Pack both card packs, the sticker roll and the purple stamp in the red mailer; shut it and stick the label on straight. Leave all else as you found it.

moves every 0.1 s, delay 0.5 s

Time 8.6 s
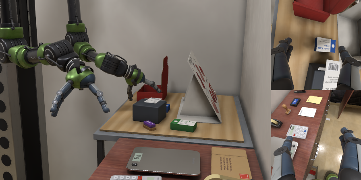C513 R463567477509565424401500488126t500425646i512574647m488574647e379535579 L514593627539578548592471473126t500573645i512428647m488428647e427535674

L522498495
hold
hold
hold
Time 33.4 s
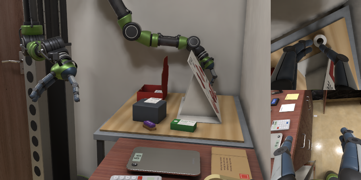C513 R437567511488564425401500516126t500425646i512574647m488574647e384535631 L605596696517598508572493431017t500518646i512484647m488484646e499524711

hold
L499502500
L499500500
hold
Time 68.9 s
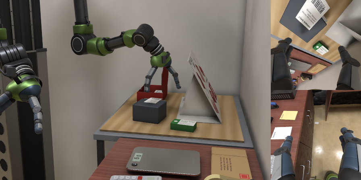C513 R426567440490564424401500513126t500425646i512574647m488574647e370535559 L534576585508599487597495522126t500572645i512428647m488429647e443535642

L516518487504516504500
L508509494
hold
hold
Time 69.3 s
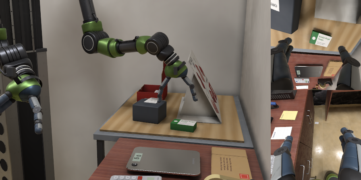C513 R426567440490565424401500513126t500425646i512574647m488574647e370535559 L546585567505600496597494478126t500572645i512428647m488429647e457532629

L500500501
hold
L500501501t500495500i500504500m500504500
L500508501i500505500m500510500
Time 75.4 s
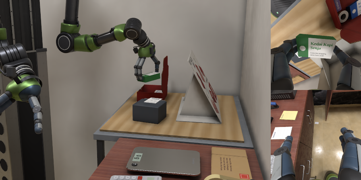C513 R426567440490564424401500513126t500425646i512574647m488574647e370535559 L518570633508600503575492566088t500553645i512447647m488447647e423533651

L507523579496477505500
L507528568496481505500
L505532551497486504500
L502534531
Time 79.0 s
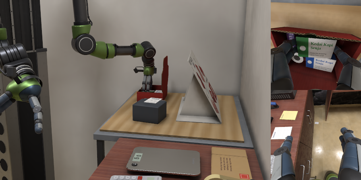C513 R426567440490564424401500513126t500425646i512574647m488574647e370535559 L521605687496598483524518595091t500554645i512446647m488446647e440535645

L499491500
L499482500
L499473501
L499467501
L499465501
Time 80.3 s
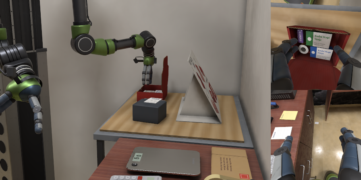C513 R426567440490564424401500513126t500425646i512574647m488574647e370535559 L521591687496598483524518596099t500559645i512443647m488443647e440535645

L500491473500495497500t500487501i500512500m500511500
L500484452500491494500t500488500i500512500m500511500
L499480437500488492500t500489500i500512500m500511500
L498477425500486489500t500489500i500512500m500511500
L496477419501484486500t500488500i500512500m500512500
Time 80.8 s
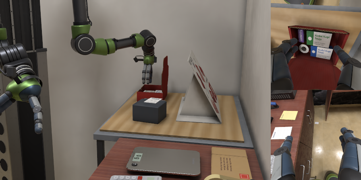C513 R426567440490564424401500513126t500425646i512574647m488574647e370535559 L521590686496598483524518595099t500559645i512443647m488443647e440535645

L493478416500483483500t500488500i500512500m500512500
L491480414500483480500t500498500i500501500m500501500
L489481414498482476500t500493498i500506499m500506499
L489483414496483472500t500499500i500501500m500502500
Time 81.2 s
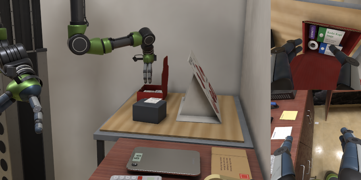C513 R426567440490564424401500513126t500425646i512574647m488574647e370535559 L521585673503599483516516597070t500544646i512457647m488456647e435535643

L488483415492483468500t500492498i500506499m500506499
L489484415487485466500t500498500i500503500m500503500
L489484415481486466500t500496499i500504499m500504499
L489483415474488467500t500491498i500508498m500508498
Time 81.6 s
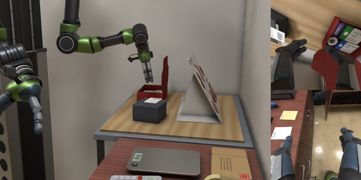C513 R426567440490564424401500513126t500425646i512574647m488574647e370535559 L520579647523597487502513599050t500534646i512467647m488466647e423534645

L489483415468490472500t500499500i500501500m500501500
L489484416462492479500t500503501i500498501m500499501
L490483416457495488500t500506502
L491482416454498496500
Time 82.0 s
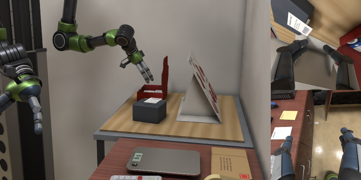C513 R426567440490564424401500513126t500425646i512574647m488574647e370535559 L518574621555583488489521597040t500528645i512472646m488471646e418532657

L492481419455504503500
L492480424458508507500
L493482437465510507500
L495484451473510506500
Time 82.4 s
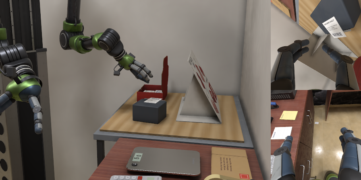C513 R426567440490564424401500513126t500425646i512574647m488574647e370535559 L516568595578557474490553584036t500527645i512474646m488473646e423531665

L497489470482507504500
hold
L499497494
hold
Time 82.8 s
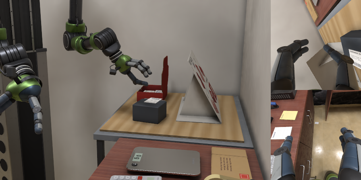C513 R426567440490565424401500513126t500425646i512574647m488574647e370535559 L513563570576541450490584553040t500529645i512472646m488473647e427533663

hold
hold
B500500501
B498504507
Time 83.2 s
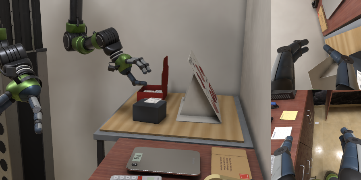C513 R426567440490565424401500513126t500425646i512574647m488574647e370535559 L512559560571533438489592537040t500529646i512472646m488473647e428533661

B494512518
B489521532
B484529544
B479535556
B476541565
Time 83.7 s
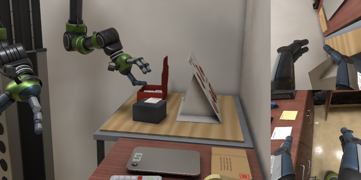C513 R426567440490565424401500513126t500425646i512574647m488574647e370535559 L512559560570533437489593536040t500529645i512472646m488473647e428533661

B473545573
B471548577
B470549580
B471549580
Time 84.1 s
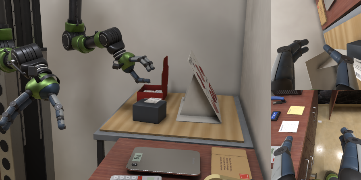C513 R441567451496565424400500505126t500425646i512574647m488574647e376535566 L517559577575533443486592535040t500529645i512472646m488473647e425533672

B472548577
B473545571
B476540564
B480534555
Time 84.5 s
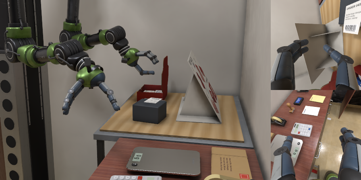C513 R474567486511565424401500485126t500425646i512574647m488574647e387535585 L523559625585533459479593532040t500529645i512472646m488473647e414533699

B485527544
B489519531
B494510517
hold
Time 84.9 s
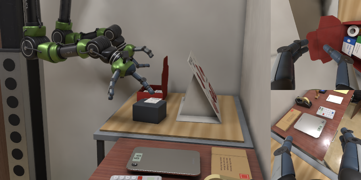C513 R502566531527564429407500464126t500425646i512574647m488574647e395535608 L519559678592533478473593526040t500529646i512472646m488473647e397533725

hold
hold
hold
hold
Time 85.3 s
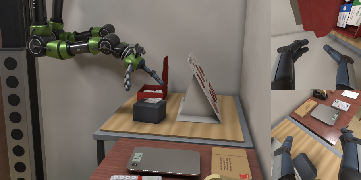C513 R513566561537564433412500452126t500425646i512574647m488574647e398535622 L511559708594533490470593522040t500529646i512472646m488473647e384533739

hold
hold
hold
hold
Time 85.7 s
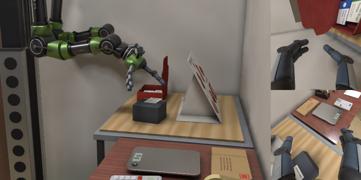C513 R514567562537565433413500451126t500425646i512574647m488574647e398535623 L511559709594533492470593522040t500529645i512472646m488473647e383533740

R501498511498495503500t500504500i500496500m500496500 L510500500500499504500
R503495525495488507500t500512500i500488500m500488500 L520500500500498510500
R507491544491480511500 L537499501500497517500
R510488558488472515500t500511499i500490499m500490499 L549499502500497522500
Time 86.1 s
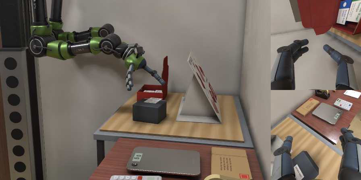C513 R514566562537564433413500451126t500425646i512574647m488574647e398535623 L510559709594533492470593522040t500529646i512472646m488473647e383533740

R512487569485467516500t500511499i500489499m500490499 L561498503500497527500
R513486574484463516500t500511500i500489500m500489500 L567496503499498529500
R514486577483461515500t500512500i500488500m500488500 L566493503499500529500
R514485577483460514500t500513500i500487500m500487500 L561492504499502528500
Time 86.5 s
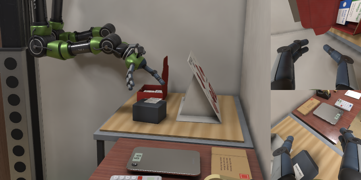C513 R514566564538564434415497448122t500430646i512569647m488569647e397535623 L513559709593536492467592522040t500529646i512472646m488473647e386534738

R514485577483459512500t500512500i500488500m500488500 L549492504499503524500
R513485577483459511500t500512500i500488500m500488500 L537493504499503519500
R513485576483458509500t500512500i500488500m500488500 L522495503
R513485576483458508500t500512500i500488500m500488500
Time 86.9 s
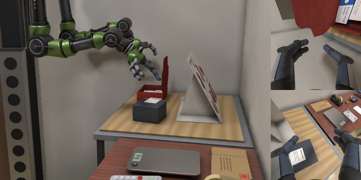C513 R518563583548562438436476427093t500445645i512554646m488555646e396535623 L529560710582558495444581521040t500529646i512472646m488472647e412534730

R513486576483457507500t500504500i500497500m500497500 L503498501500501502500
R513486575484457506500t500514497i500489498m500489498
R512486575484456505500t500502500i500498500m500498500
R512486574485456504500t500512497i500490498m500490498
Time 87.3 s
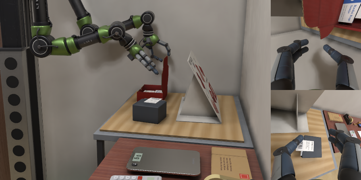C513 R523559606563559450475455414064t500459645i512540647m488540647e399535623 L546559710563577493426563522040t500529646i512472646m488472647e441526726

R510485574486456503500t500496501i500501501m500501501
R509485574486457502500
R506485571487458502500t500494502
R504486567488461501500
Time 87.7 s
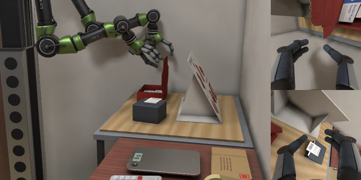C513 R528554630576558471516439422043t500470645i512530646m488531646e405535623 L548558711559580492423559522040t500529646i512472646m488472647e446523725

R502488555490467501500
R501491543493474501500
R500494527496484501500
hold
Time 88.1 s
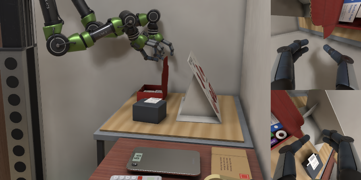C513 R532550653581558498549430448036t500473645i512526646m488526646e415534626 L549558711559580492423559523040t500529646i512472646m488472647e446523725

R499498505499496500500
hold
hold
hold
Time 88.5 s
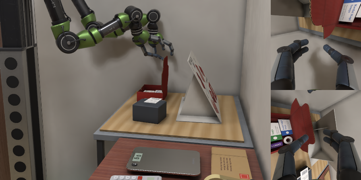C513 R533547672577560521563426478040t500471646i512528647m488528647e424531631 L549558711559580492423559523040t500529646i512472646m488472647e446523725

R506506502t500505500i500496500m500496500
R513513505i500495500m500495500
R519520507t500506500i500495500m500495500
R520523507t500506500i500495500m500495500
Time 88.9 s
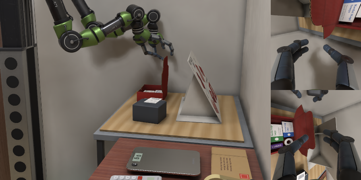C513 R534546675575561526565426485040t500471646i512528647m488528647e427530632 L549558711559580492423559523040t500529646i512472646m488472647e446523725

R516524506t500506500i500495500m500495500
R511524504t500506500i500495500m500495500
R506523503t500506500i500495500m500495500
R503520502t500506500i500495500m500495500
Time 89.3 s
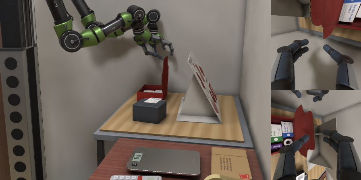C513 R535547676575561526565426485034t500474646i512525647m488525647e428530632 L548558711559580492423559523040t500529646i512472646m488472647e446523725

R501514501t500506500i500495500m500495500
Rt500506500i500498500m500495500
Rt500499500i500500499m500495500
Ri500499499m500495500
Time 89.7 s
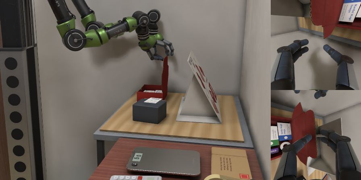C513 R541555678575561526565426485022t500481646i512519647m488520647e431529633 L549558711559580492423559523040t500529646i512472646m488472647e446523725

Rm500495500
Ri500499500m500495500
Rm500495500
Rt500503499i500498499m500498499
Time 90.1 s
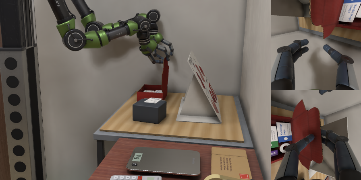C513 R542560678575561526565426485010t500488646i512517647m488514647e431529634 L548558711559580492423559523040t500529646i512472646m488472647e446523725

Rt500508497i500494498m500496498
Rt500512495i500490497m500493496
Rt500512495i500490497m500492496
Rt500511495m500492496
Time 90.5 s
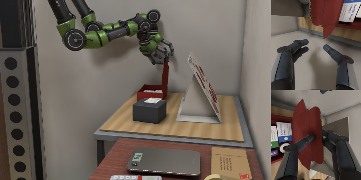C513 R542561678575561526565426485010t500486646i512517647m488509647e431529634 L549558711559580492423559523040t500529646i512472646m488472647e446523725

hold
hold
Rt500510496
hold
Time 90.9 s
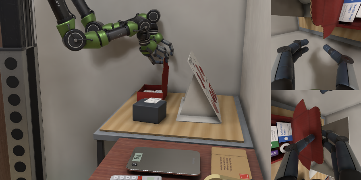C513 R542561678575561526565426485005t500489644i512515646m488506646e431529634 L548558711559580492423559523040t500529646i512472646m488472647e446523725

R500498499
hold
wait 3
R487502502499500493500
R476506505497500487500
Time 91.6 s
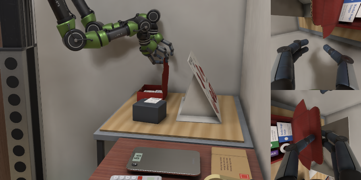C513 R542561678575561526566426485003t500489644i512514646m488505646e431529634 L549558711559580492423559523040t500529646i512472646m488472647e446523725

R470509506495500480500
R471511506494500476500
R476513505494500474500t500508497i500491497m500491496
R481514503494500473500
R485515502494500472500
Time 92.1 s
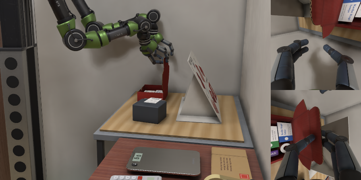C513 R542560678575560526565425485003t500489644i512514646m488505646e430529633 L549558711559580492423559523040t500529646i512472646m488472647e446523725

R487516502493500472500
R490517501493500472500t500505498i500489495m500488495
R492518500493500472500
R494520499493500472500
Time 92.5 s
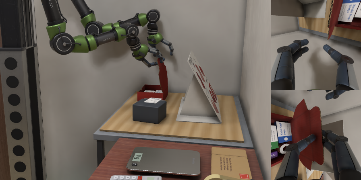C513 R534562680587544523547412489002t500491643i512514646m488506646e416533630 L548558711559580492423560523040t500529646i512472646m488472647e446523725

R496522499493500473500
R498522499494500477500t500501500i500487495m500486493
R499521499495499481500
R501520499496499484500i500488496m500485493
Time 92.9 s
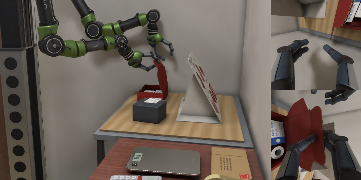C513 R531565681596518520520402495001t500494642i512516647m488508646e406535626 L548558711559580492423560523040t500529646i512472646m488472647e446523725

R502519498496499486500i500491497m500484493
R503519498496500486500m500485493
R503519498496500486500i500495498m500486494
hold
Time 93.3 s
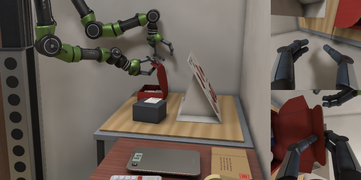C513 R530568681598491519490400502000t500496641i512515646m488509647e404535625 L548558711559580492423560523040t500529646i512472646m488472647e446523725

R500512499499499494500i500496498
Rm500482492
Ri500497499m500480492
Rt500501500m500479491
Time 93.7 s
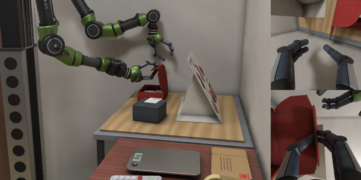C513 R531572681595475521473404506000t500494643i512510645m488511647e407535628 L548558711559580492423559523040t500529646i512472646m488472647e446523725

hold
hold
Rm500478490
R500500500500500500500
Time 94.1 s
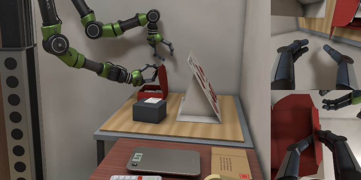C513 R532574681592466521464407508002t500494643i512511645m488514649e411534630 L548558711559580492423560523040t500529646i512472646m488472647e446523725

hold
Rm500477489
Ri500498499m500476488
hold
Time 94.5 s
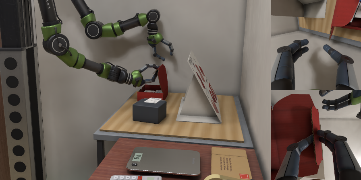C513 R532574681591466522463407508002t500493643i512511645m488515649e411534630 L548558711559580492423560523040t500529646i512472646m488472647e446523725

Ri500499500m500478489
Rm500484493 L499501499
Rt500501500m500494498 L495508496499500498500
R498503500500500502500t500499500i500501500m500501500 L491516492499500496500
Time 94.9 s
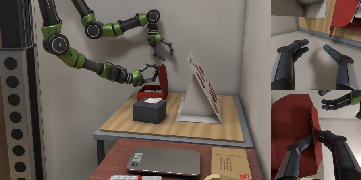C513 R532574681591465522463408508001t500493644i512510645m488513648e411534630 L548558711559580492423559523040t500529646i512472646m488472647e446523725

R496503500501500506500t500498500i500502500m500502500 L488522489498500495500
R493500500502500511500t500496500i500503499m500502499 L488522488499500494500
R491497500503500514500t500495500i500502499m500502499 L491516491
R490494501503500515500t500485501i500512500m500510498
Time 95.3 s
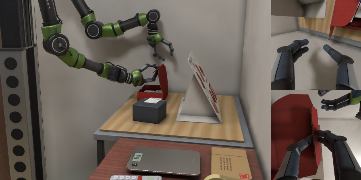C513 R532573681591465522463408508001t500493644i512510645m488512647e411534630 L548558711559580492423560523040t500529646i512472646m488472647e446523725

R490491501503500516500t500483502i500517501m500514498
R490490502503500516500t500485501i500518500m500513498
R486488504504500516500i500514500m500505500
R479487506504499516500i500507499m500499500
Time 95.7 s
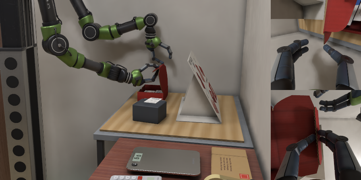C513 R532574681593469521467406507008t500491644i512515646m488517648e409534629 L546564708563577491425563522040t500529646i512472646m488472647e441526725

R468486508504499516500i500496500
R458485507505500517500i500491500
R456482499506504519500i500491501 L498499500
R461480486508509522500
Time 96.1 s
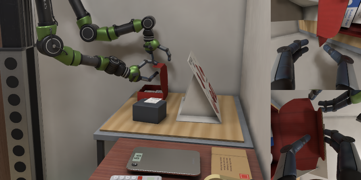C513 R529572681597483520482402504038t500475645i512531646m488529646e404535626 L545566707564576491427565522040t500529646i512472646m488472647e438527725

R475480465511514527500
R490482447514517532500
R510487434518514535500
R527492431522509536500
